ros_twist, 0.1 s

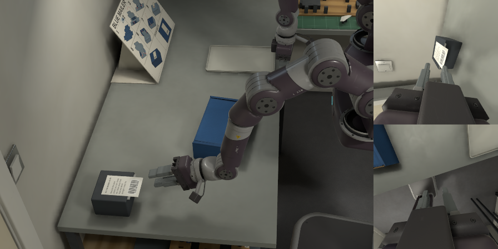R 330 -248 136, -1 0 -100, 1 -100 0, 35. L 617 326 125, 94 14 -32, -32 -4 -95, 30. Base. Camera 159 1284 1321, 25 -69 -68, -96 -28 -7

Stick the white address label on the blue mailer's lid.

right_twist: {linear: {x: 0.000, y: 0.000, z: 0.000}, angular: {x: 0.00, y: 0.00, z: 0.00}}
right_gripper: {position: 0.035}
left_twist: {linear: {x: 0.094, y: -0.011, z: -0.110}, angular: {x: 0.10, y: -0.78, z: 0.00}}
left_gripper: {position: 0.030}
cmd_vel: {linear: {x: 0.000, y: 0.000}, angular: {z: 0.00}}
